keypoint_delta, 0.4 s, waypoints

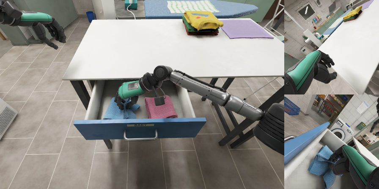R -71 467 326, -22 98 -1, -98 -22 -4, 2, tips 14 41 123, 20 58 126, 4 58 126, -13 52 122, -28 54 109. L -322 269 489, 12 98 14, -42 18 -89, 23, tips 15 -28 124, 21 -66 125, 4 -66 125, -13 -66 122, -28 -68 109. Base. Head 0 42. Camera 1282, 0 76 65, 100 0 0

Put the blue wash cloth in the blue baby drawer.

R501499500528506500477495498t500484501i501509500m500510500r500515500l500515500 L500500500498501496502499504t500500500m500500500r500500500l500500500 B500500500
